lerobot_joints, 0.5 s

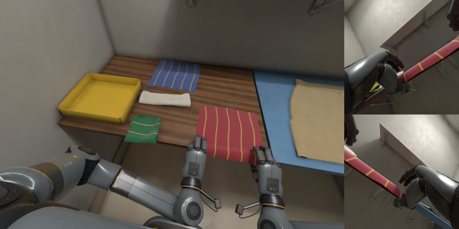R joints 44 74 -119 115 -68 -95 145, 422 -241 1, 85 0 -53, 53 1 85, 50, tips 17 14 123, 27 80 124, 6 82 124, -13 40 66. L joints 34 26 -100 100 -60 -100 113, 423 -32 1, 84 0 -55, -55 -2 -83, 50, tips 17 -15 124, 27 -82 125, 6 -81 124, -13 -40 66. Torso joints 596. Base. Head 11 50. Camera 125 15 546, 62 13 -77, 20 -98 0
{"right_j1.pos": 44.2, "right_j2.pos": 73.9, "right_j3.pos": -119.3, "right_j4.pos": 114.8, "right_j5.pos": -68.4, "right_j6.pos": -94.8, "right_j7.pos": 144.9, "right_grip.pos": 52, "right_thumb_x.pos": 17.0, "right_thumb_y.pos": 14.4, "right_thumb_z.pos": 123.5, "right_index_x.pos": 26.6, "right_index_y.pos": 80.5, "right_index_z.pos": 124.5, "right_middle_x.pos": 5.6, "right_middle_y.pos": 81.7, "right_middle_z.pos": 124.2, "right_ring_x.pos": -13.1, "right_ring_y.pos": 40.3, "right_ring_z.pos": 66.0, "left_j1.pos": 33.9, "left_j2.pos": 26.4, "left_j3.pos": -99.7, "left_j4.pos": 99.5, "left_j5.pos": -60.4, "left_j6.pos": -100.2, "left_j7.pos": 112.8, "left_grip.pos": 52, "left_thumb_x.pos": 16.8, "left_thumb_y.pos": -15.1, "left_thumb_z.pos": 123.5, "left_index_x.pos": 26.7, "left_index_y.pos": -81.8, "left_index_z.pos": 124.7, "left_middle_x.pos": 5.6, "left_middle_y.pos": -81.5, "left_middle_z.pos": 124.5, "left_ring_x.pos": -13.1, "left_ring_y.pos": -40.2, "left_ring_z.pos": 66.2, "t1.pos": 596.1, "forward.pos": 0.0, "left.pos": 0.0, "turn_left.pos": 0.0, "pan.pos": 11.4, "tilt.pos": 50.4}

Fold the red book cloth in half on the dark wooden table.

{"right_j1.pos": 44.5, "right_j2.pos": 75.3, "right_j3.pos": -119.4, "right_j4.pos": 116.9, "right_j5.pos": -68.9, "right_j6.pos": -94.7, "right_j7.pos": 144.1, "right_grip.pos": 39, "right_thumb_x.pos": 17.0, "right_thumb_y.pos": 19.9, "right_thumb_z.pos": 123.5, "right_index_x.pos": 26.5, "right_index_y.pos": 74.2, "right_index_z.pos": 124.5, "right_middle_x.pos": 5.6, "right_middle_y.pos": 73.7, "right_middle_z.pos": 124.3, "right_ring_x.pos": -13.1, "right_ring_y.pos": 40.3, "right_ring_z.pos": 67.5, "left_j1.pos": 33.9, "left_j2.pos": 26.9, "left_j3.pos": -99.4, "left_j4.pos": 101.6, "left_j5.pos": -60.7, "left_j6.pos": -100.8, "left_j7.pos": 111.2, "left_grip.pos": 39, "left_thumb_x.pos": 16.8, "left_thumb_y.pos": -20.2, "left_thumb_z.pos": 123.5, "left_index_x.pos": 26.5, "left_index_y.pos": -73.9, "left_index_z.pos": 124.7, "left_middle_x.pos": 5.6, "left_middle_y.pos": -74.2, "left_middle_z.pos": 124.5, "left_ring_x.pos": -13.1, "left_ring_y.pos": -40.2, "left_ring_z.pos": 66.7, "t1.pos": 596.2, "forward.pos": -0.1, "left.pos": 0.0, "turn_left.pos": 0.0, "pan.pos": 11.4, "tilt.pos": 50.5}
